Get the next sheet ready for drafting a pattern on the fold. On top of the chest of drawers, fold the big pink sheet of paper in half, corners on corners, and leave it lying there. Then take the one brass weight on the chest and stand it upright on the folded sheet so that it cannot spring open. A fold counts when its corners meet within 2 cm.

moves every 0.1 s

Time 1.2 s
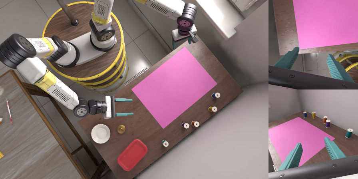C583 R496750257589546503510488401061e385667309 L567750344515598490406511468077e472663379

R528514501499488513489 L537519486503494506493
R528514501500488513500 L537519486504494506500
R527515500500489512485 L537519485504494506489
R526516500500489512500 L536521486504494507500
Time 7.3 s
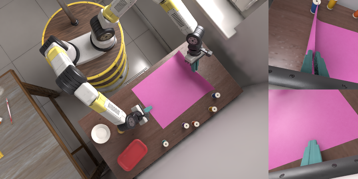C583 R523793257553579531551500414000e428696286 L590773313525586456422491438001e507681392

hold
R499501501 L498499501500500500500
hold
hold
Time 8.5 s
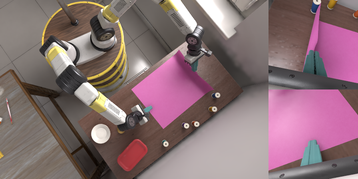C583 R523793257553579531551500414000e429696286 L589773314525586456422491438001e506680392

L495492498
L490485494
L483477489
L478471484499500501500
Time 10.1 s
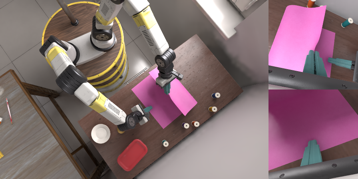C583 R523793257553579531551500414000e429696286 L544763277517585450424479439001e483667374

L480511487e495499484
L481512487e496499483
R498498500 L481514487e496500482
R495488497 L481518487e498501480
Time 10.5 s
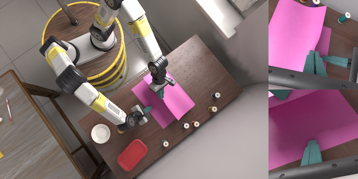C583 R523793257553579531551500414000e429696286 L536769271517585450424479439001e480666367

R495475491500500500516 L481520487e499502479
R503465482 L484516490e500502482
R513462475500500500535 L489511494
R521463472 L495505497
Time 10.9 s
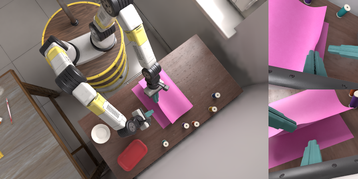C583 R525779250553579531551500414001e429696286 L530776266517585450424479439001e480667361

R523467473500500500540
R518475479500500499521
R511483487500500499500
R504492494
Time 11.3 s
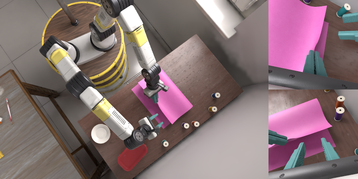C583 R534768240553579532551500414044e436707281 L530777266517585450424479439001e480667361

hold
hold
hold
R505499506 L495502498
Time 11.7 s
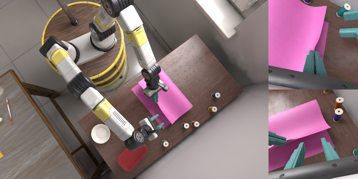C583 R534768239553579532551500414044e436708281 L530777266517585450424479439001e480667361

R512500512 L491506495
R520503518 L489509493
R525505521 L488509492
R526511522 L488509492
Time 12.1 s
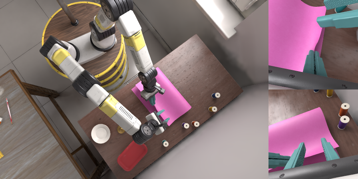C583 R544770247553579532551500414044e441710284 L525781262517585450424479439001e480667357

R522519520 L489509493
R513527513 L490508494500499500500
R505531506 L491506495
R500529502
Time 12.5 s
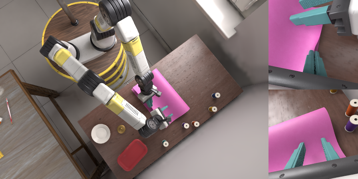C583 R550782252553579532551500414044e446715286 L522785259517585450424479438001e478668352

R499526501 L497500500
R498520501
R498515501
R498511501
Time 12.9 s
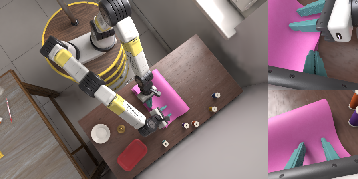C583 R550791252553579532551500414044e446717285 L521785260517585450424479438001e478668352

R499509500
R499505500
R498502501
hold
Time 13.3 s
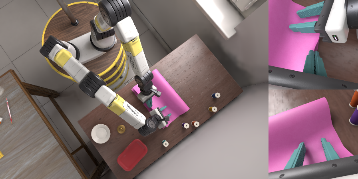C583 R550793252553578532551500414044e446718284 L522785260517585450424479438001e478668352

hold
hold
hold
hold
L499499501500500500527
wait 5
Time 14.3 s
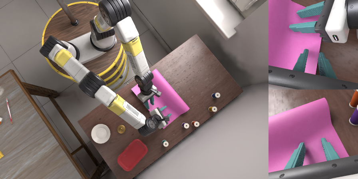C583 R550793252553578532551500414044e446718284 L522785260517585450424479438028e478668352

L499498501
L497489506
L496479512500501500495
L503476517501503498500e487493517
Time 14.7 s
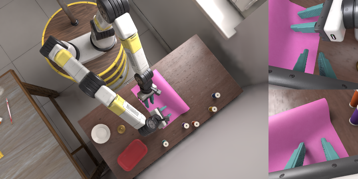C583 R550793252553578532551500414044e446718284 L521780262517585450424479439028e476666356

L515478521503505497485e491495514
L528486519504508495500
L541496518505510493478
L547501517506511493500
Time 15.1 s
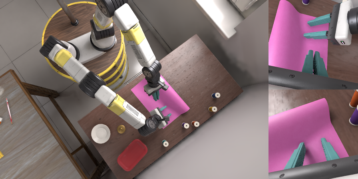C583 R550793252553578532551500414044e446718284 L533775271518586453416488447003e476665360

L546501517506511493495
L539506514505509494500
L531513511503506496500
L523520508502503498500
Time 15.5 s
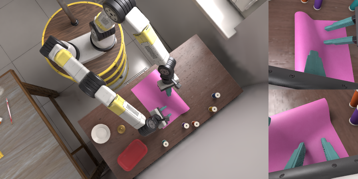C583 R550793252553578532551500414044e446718284 L551778277518588457409499459000e483669355

L518525507
L517525509
L517521513
L513517511
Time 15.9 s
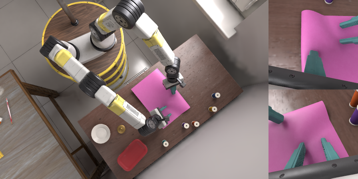C583 R550793252553578532551500414044e446718284 L560789281518589457408500460000e492673352

L506514506
L501508503
hold
L499500501
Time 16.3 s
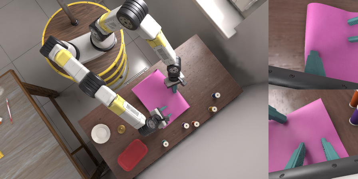C583 R550793252553578532551500414044e446718284 L562793282519588457408500460000e495675352

hold
hold
hold
hold
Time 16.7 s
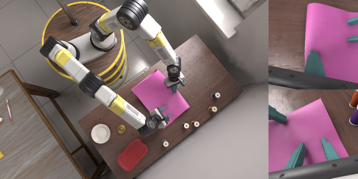C583 R550793252553578532551500414044e446718284 L562793282519588457409500460000e495675352

hold
hold
hold
hold
L498488500
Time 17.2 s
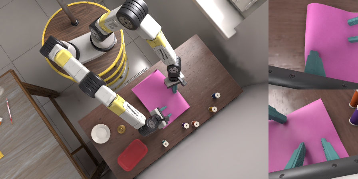C583 R550793252553578532551500414044e446718284 L562793282519588457409500460000e495675352

L498476497
L502473485
L509478473
L515486464
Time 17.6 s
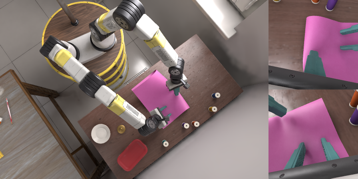C583 R550793252553578532551500414044e446718284 L564783276519589457409500459000e492674349

L519493462
L520501468
L519509478
L516517493e519517490
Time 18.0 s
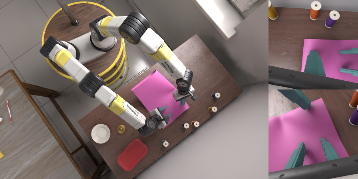C583 R550793252553578532551500414044e446718284 L573784262518589458409500460000e498682337

L512522504
R498502501 L507519507
L502515504
L500507502
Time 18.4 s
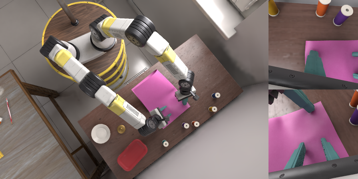C583 R550793252553579532551500414044e446718284 L577793263518589457409500460000e503686337

L499499501
L497487500
L494477500
L486475510
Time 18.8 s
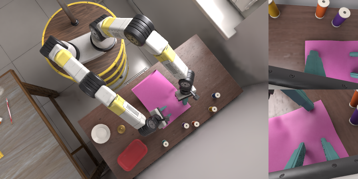C583 R550793252553579532551500414044e446718284 L576788263519588457409500459000e501684338

L476479521
L470486530
L467494533
L466497535500500500500
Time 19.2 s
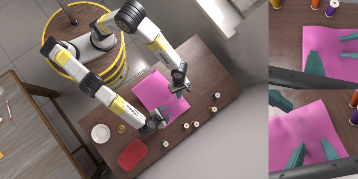C583 R550793252553579532551500414044e446718284 L564782275519588457409500459000e492674349

L466497535
L466497535
L466497535
L466497535
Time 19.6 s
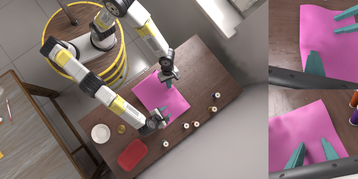C583 R550793252553578532551500414044e446718284 L550781291519588457409500459000e481667363

L468499535
L475504532
L485511527
L498519520
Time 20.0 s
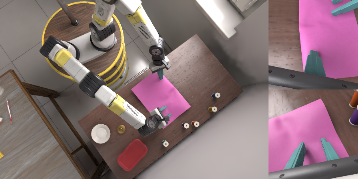C583 R550793252553578532551500414044e447718284 L539783304519588457409500459000e474664374

L506523513
L506521507
L503516504
L500508502
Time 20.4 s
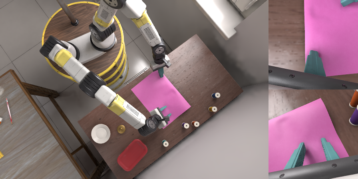C583 R550793252553578532551500414044e446718284 L541792308519588457409500459000e480666369

L499502501
hold
hold
hold
R498492501 L499491501
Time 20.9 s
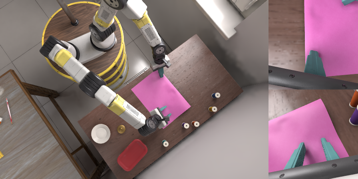C583 R550793252553579532551500414044e446718284 L541793308519588457409500459000e480666369

R496482500 L499481501500500500510
R489471499 L501471505500500500507
R479467496500500500497 L505464511500500500522
R465472492e481474501 L509462520
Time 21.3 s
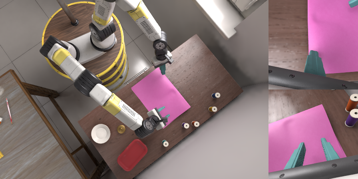C583 R544781251553579531551500414044e442711285 L543779311519588457409500460003e473664376

R454479489 L513463527500500500535
R450482489 L514466528
R449483489 L511471524500500500511
R449485488500502500500 L508479518
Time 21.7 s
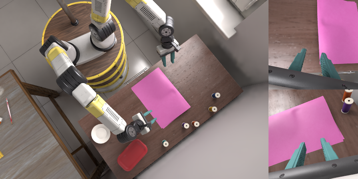C583 R522773245554578531550500414041e429697285 L549766323519588457409500459040e467663384

R449486487500505500500 L505486512
R451490487500510500500 L502492506
R453494487500514500503
R459497488500516500500
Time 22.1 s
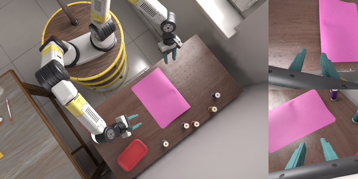C583 R501770239559578521534499406041e413684289 L550763325519588457409499459040e466663386

R465499489500517500505
R468501490500518500500
R470502491500518500507
R471502491500518499500
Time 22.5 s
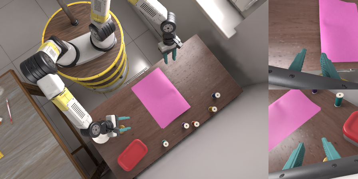C583 R488770234563578504507499400048e403676295 L550763325519588457409500459040e466663386

R470501490500518499500
R470501490500518500500
R470502491500517500503
R472502492500516499500
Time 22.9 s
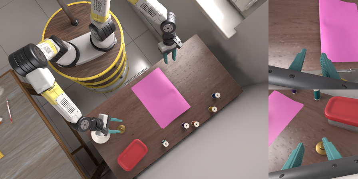C583 R475771229563577487480500402051e395671301 L550763325519588457409500459040e466663386

R475501492500515499500
R481501494500511500500
R487501497500507500500
R493500499
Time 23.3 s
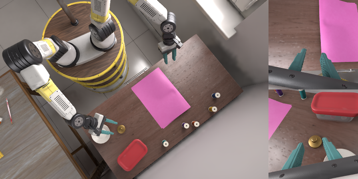C583 R468772227561576478466500406051e391669305 L550763325519588457409500459040e466663386

R498499500500501500500
hold
hold
R499500501
hold
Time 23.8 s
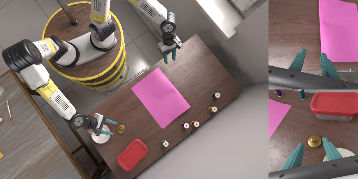C583 R468772227561576478465500406051e391669305 L550763325519588457409500459040e466663386

R501504500
R505512498
R509519496
R512522495
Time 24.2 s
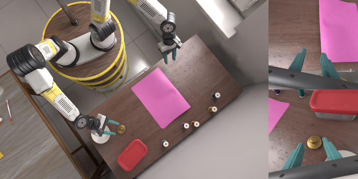C583 R471779225560577478465500406051e393671301 L550763325519588457409500459040e466663386

R512522495
R510519496
R508516497
R508513498
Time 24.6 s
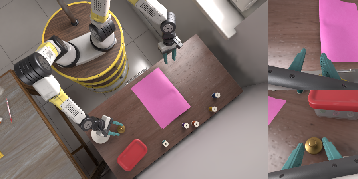C583 R476787223560577478465500406051e398676294 L550763325519588457409500459040e466663386

R505509499
R502504500
hold
hold
R498499500500500500460
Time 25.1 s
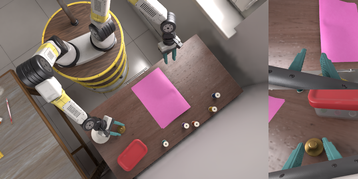C583 R477789223561576478465500406051e399677292 L550763325519588457409500459040e466663386

R498499500500500500460
R499499501500500500460
hold
R499499501500500500470
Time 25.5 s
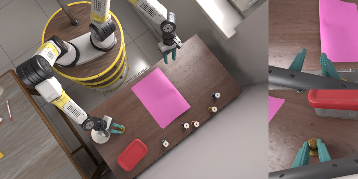C583 R477789223560577478465500406022e399677292 L550763325519588457409500459040e466663386

hold
R499496500
R499490500
R499482501
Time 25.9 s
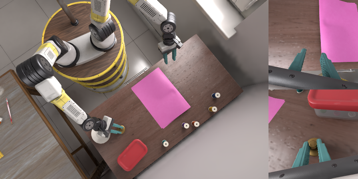C583 R477787223560577478465500406022e399677293 L550763325519588457409500459040e466663386

R500477502
R499477501
R499482501
R499489501
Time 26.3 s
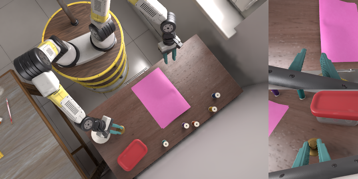C583 R477779223560577478465500406022e398674298 L550763325519588457409500459040e466663386

hold
hold
hold
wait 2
R500499501
